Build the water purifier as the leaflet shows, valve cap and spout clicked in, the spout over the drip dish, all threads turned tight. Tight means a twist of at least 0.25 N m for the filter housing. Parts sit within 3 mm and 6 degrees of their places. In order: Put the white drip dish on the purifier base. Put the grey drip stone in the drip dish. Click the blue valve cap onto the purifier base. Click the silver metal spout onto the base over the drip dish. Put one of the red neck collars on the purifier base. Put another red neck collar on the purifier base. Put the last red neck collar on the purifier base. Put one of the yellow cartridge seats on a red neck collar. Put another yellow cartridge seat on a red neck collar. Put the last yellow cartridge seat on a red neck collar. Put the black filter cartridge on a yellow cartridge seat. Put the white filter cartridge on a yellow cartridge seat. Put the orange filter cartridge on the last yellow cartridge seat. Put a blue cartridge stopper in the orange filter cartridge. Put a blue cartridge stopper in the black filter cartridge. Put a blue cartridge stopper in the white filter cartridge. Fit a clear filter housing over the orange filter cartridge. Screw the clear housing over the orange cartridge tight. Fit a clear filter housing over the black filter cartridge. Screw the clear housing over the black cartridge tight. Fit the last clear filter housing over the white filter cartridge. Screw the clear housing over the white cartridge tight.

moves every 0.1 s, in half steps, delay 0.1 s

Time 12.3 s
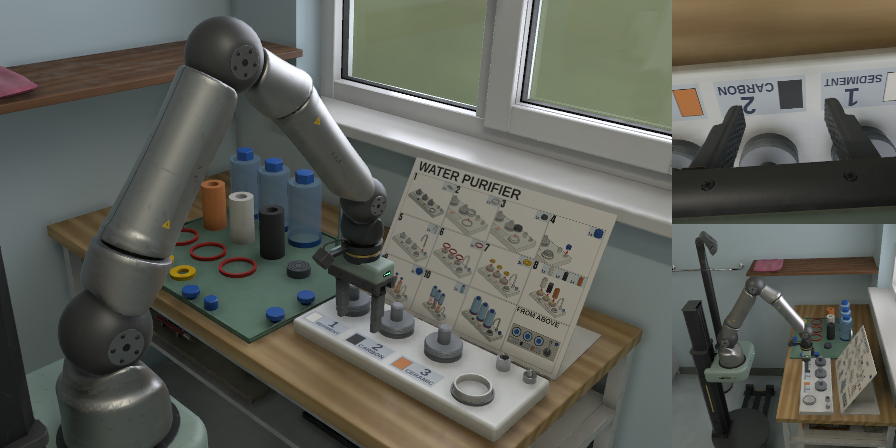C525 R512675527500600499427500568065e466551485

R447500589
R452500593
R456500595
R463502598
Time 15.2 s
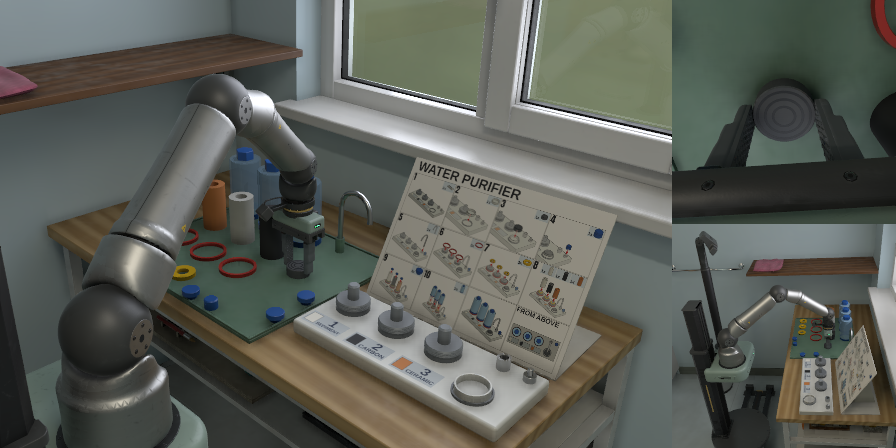C525 R484687596500600500427500568050e457579526

hold
R500500500500500500496
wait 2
R502486499
R503468493
R508452473
R516444445
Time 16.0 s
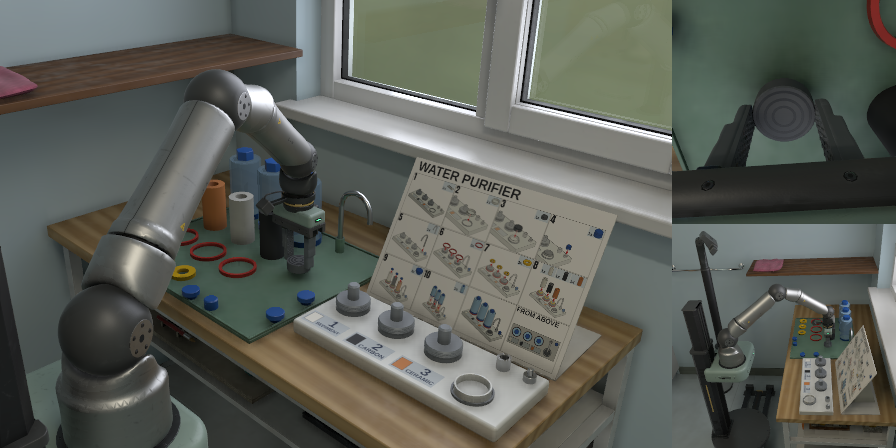C525 R485680594500600500427500568050e456574522

R524452421
R528468406
R529480400
R528486399
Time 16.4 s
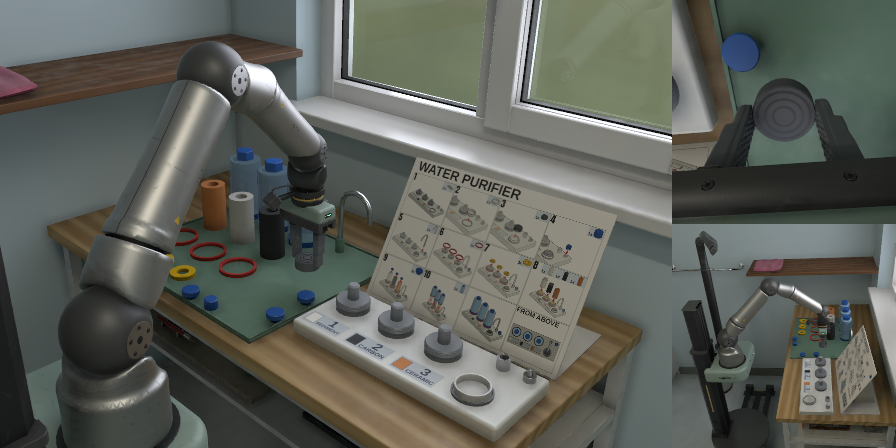C525 R490673577500600500427500568050e457564512

R530490398
R531494399
R533494400
R539494401
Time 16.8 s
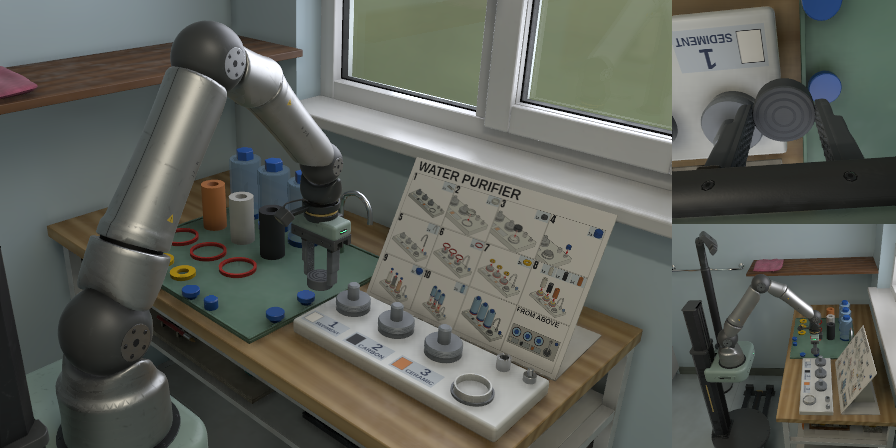C525 R497671555500600500427500568050e458554499

R544494405
R548494407
R554494408
R559494412
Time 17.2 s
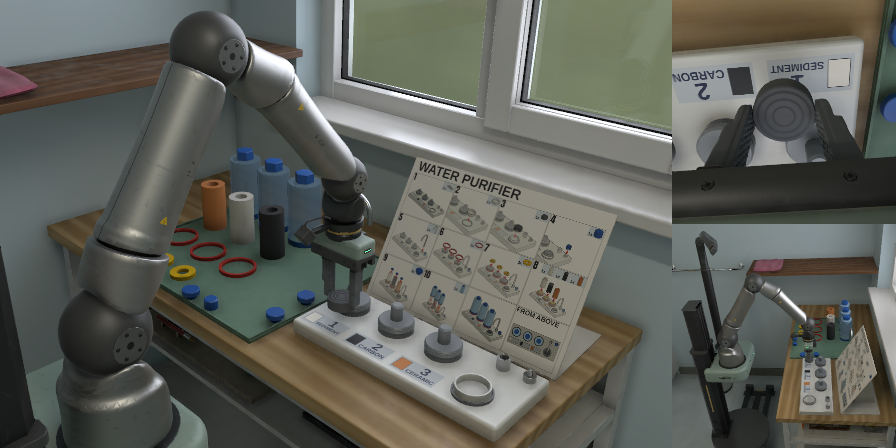C525 R509669531500600500427500568050e461549485

R565496417
R573494422
R578494426
R579494432
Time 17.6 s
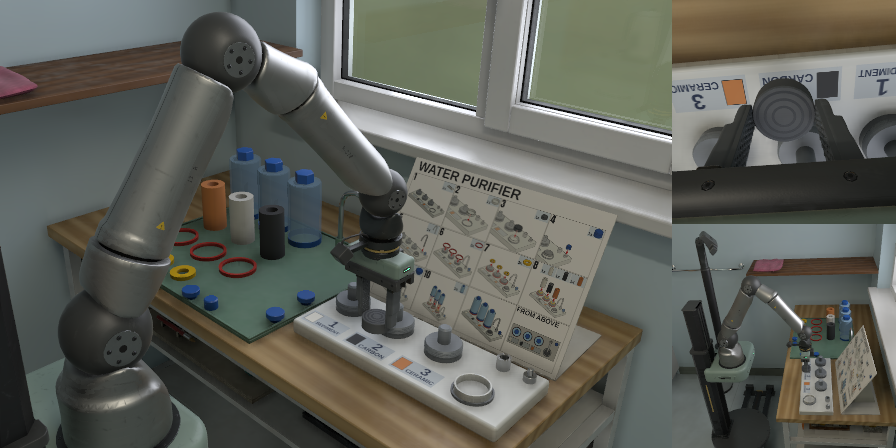C525 R523668515500600500427500568050e466549480

R583496437
R585496437
R587498436
R584504438
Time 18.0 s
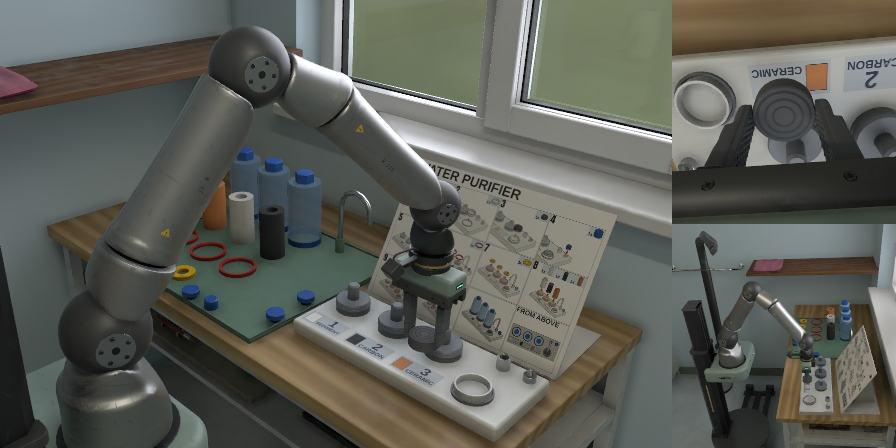C525 R542667501500600500427500568050e475552475

R575512447
R560516457
R537520472
R518520488
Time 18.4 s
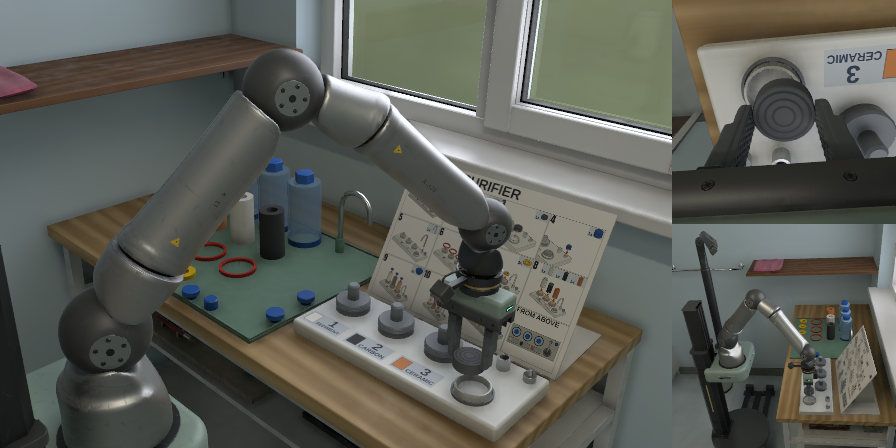C525 R557671489500600500427500568050e487559472

hold
R500502500
R499500498
hold
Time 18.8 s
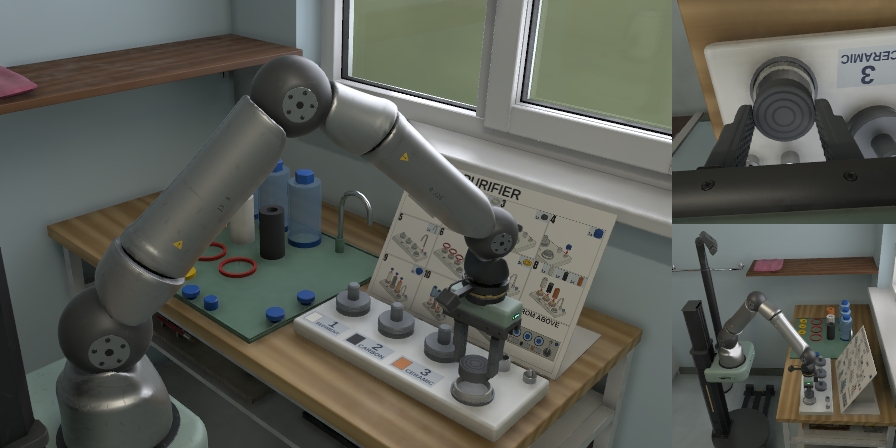C525 R558672489500600500427500568050e488560472

R500502500
R498510501
R498518501
R500526500
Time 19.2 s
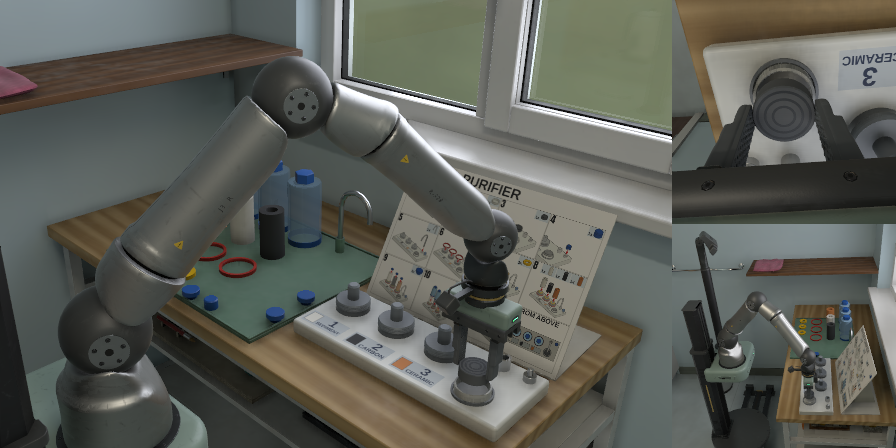C525 R558674489500600500427500568050e488560472

R500530500
R500526500
R500518500
R500508500
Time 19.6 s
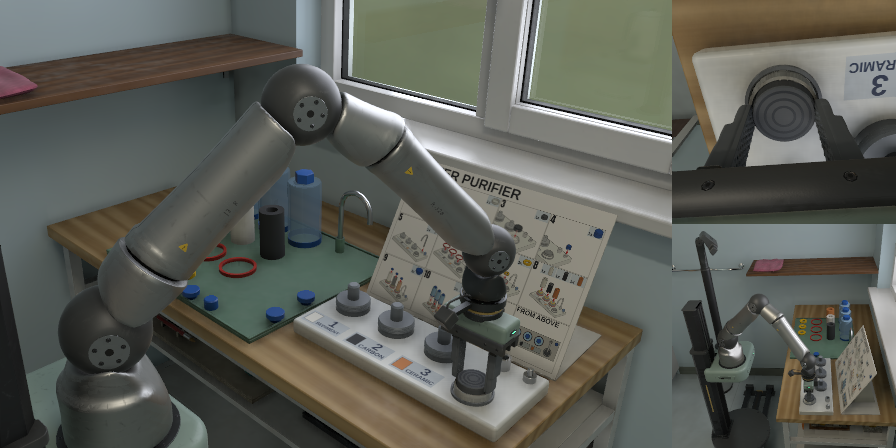C525 R558680489500600500427500568050e491562473

hold
R500502500
hold
R500502500500500500513
hold
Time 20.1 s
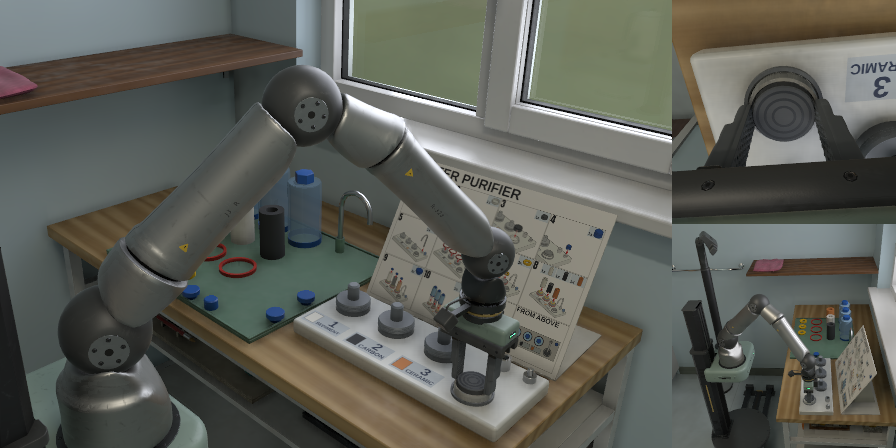C525 R558680489500600500427500568063e491563473

R500500500
hold
R500496500
R498486501
R493474504
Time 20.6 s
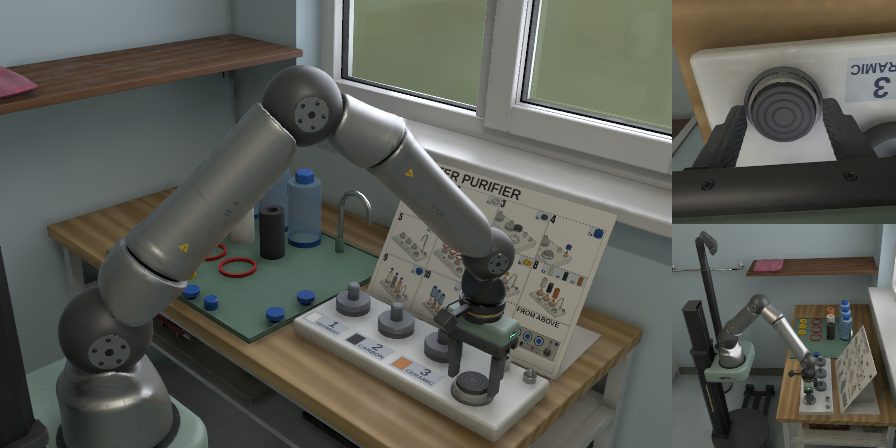C525 R558680489500600500427500568063e491563473

R466470521
R438474540500500500494
R421482551
R415492556500500500492
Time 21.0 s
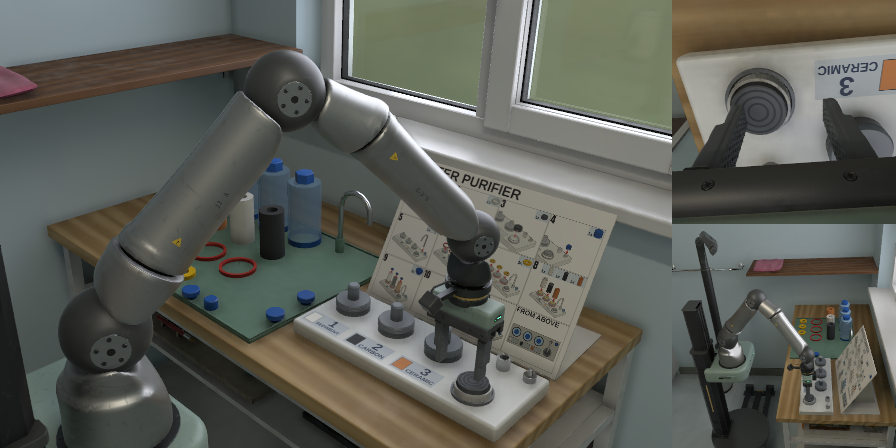C525 R551674494500600500427500568061e484557474

R413498557
R413500557498500501495
R412502555
R412502555501500502496
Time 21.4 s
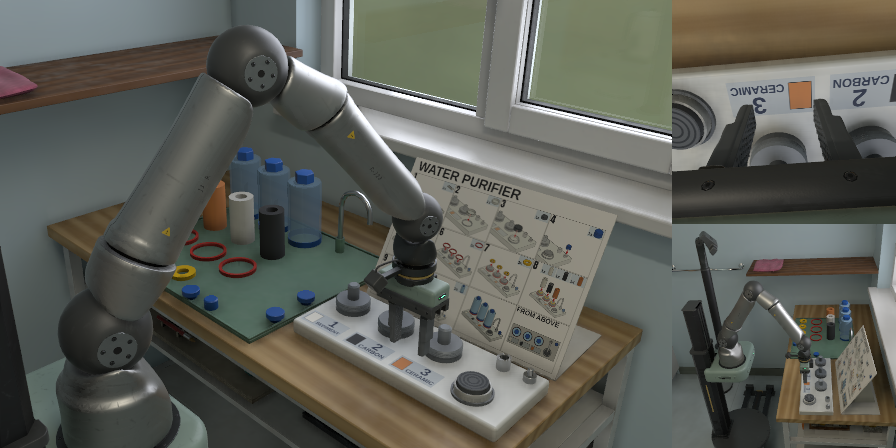C525 R531673506501600499427501568048e473551478

R413502557
R413502557
R411502558
R411500558
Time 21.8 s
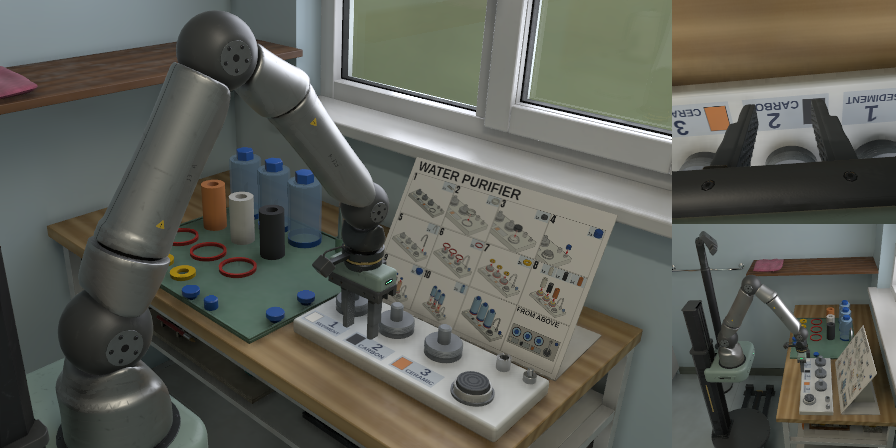C525 R511674518500600500427500568044e463548481

R413502557
R412502555
R413502557
R413502557
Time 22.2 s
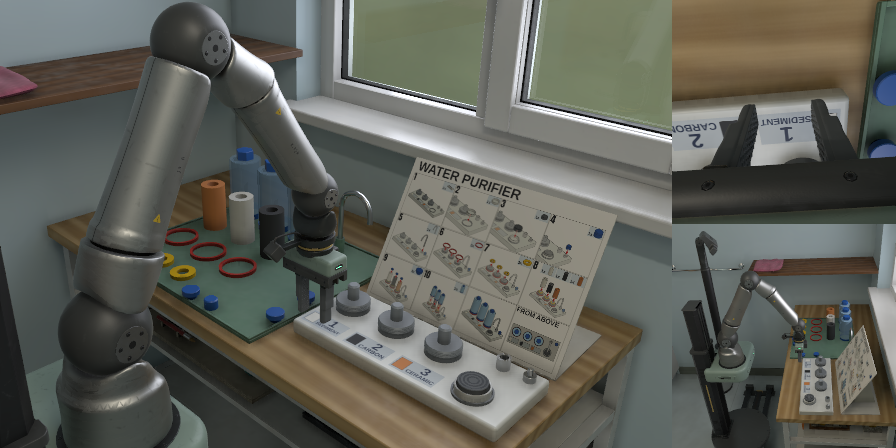C525 R492674531500600500427500568044e454546485

R413502557
R412502555
R413502557
R413504557
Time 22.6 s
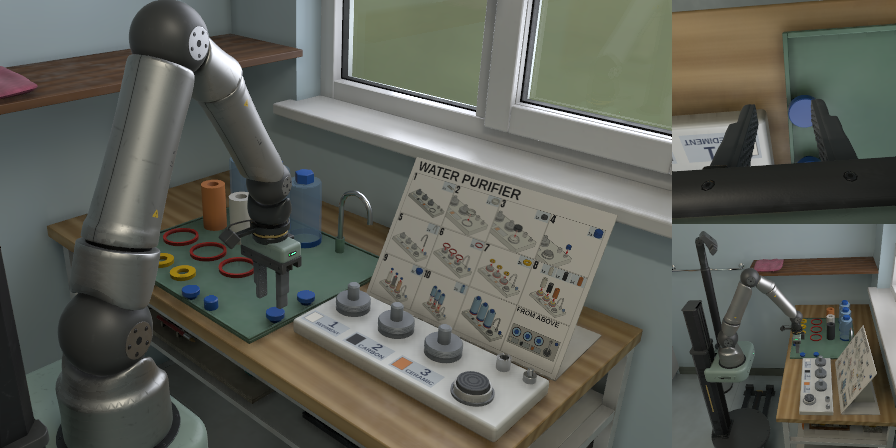C525 R472674543500600500427500568044e447547490

R412508555
R415510556
R426518548
R441522538
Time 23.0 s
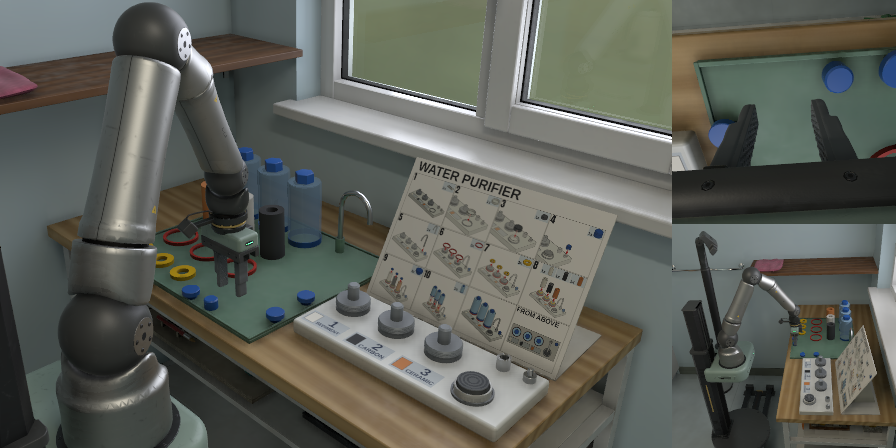C525 R450676557500600500427500568044e438550500

R464522525
R482520512
R495512503
hold
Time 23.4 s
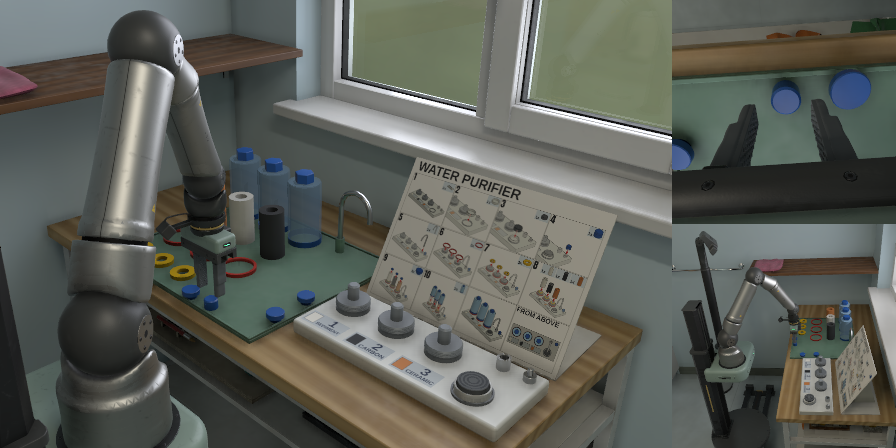C525 R443681561500600500427500568044e436552504

hold
R500500500
hold
R500508500
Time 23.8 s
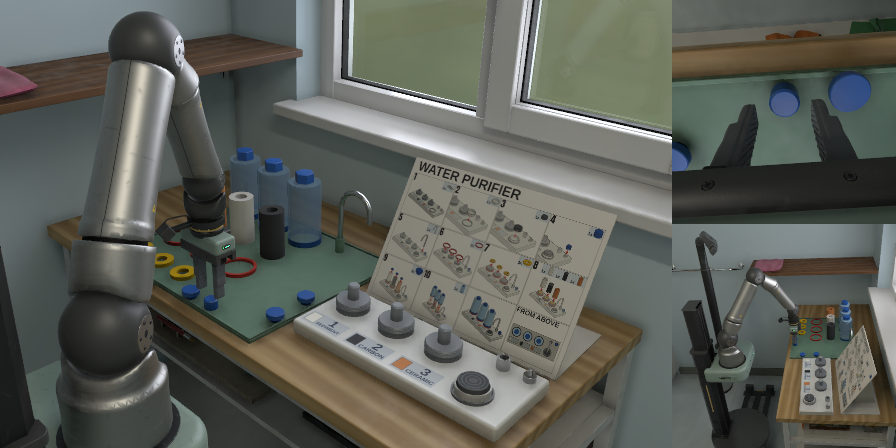C525 R443681561500600500427500568044e437552504

R500516500
R500526500
R500532500
R500528500
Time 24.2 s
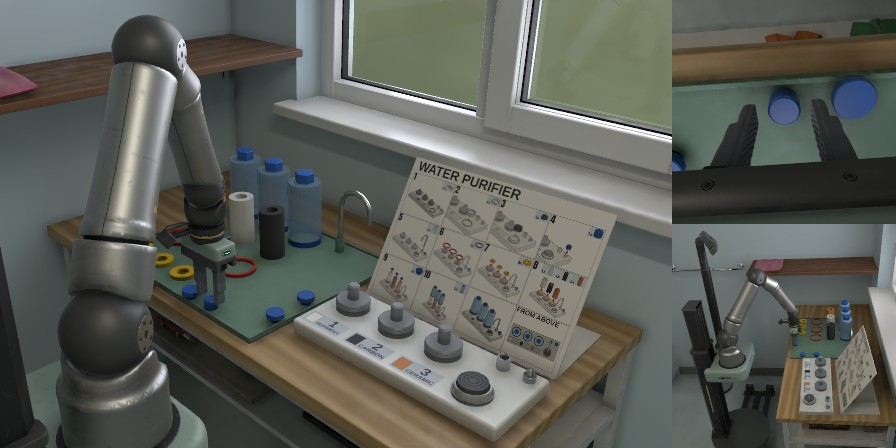C525 R443687561500600500427500568044e437555508

R500516500
R500508500
hold
hold
